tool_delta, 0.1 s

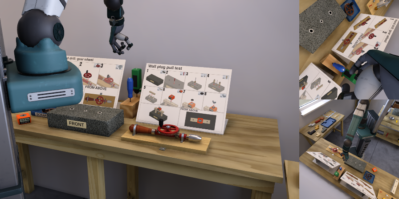R -104 217 1344, 62 78 3, -66 51 55, 16, tips 17 25 106, 17 69 108, 6 44 74. Base. Camera 557, 0 32 95, 100 0 0

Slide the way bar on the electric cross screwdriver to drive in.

R500501500500500500500t500500500m500500500 B500500500
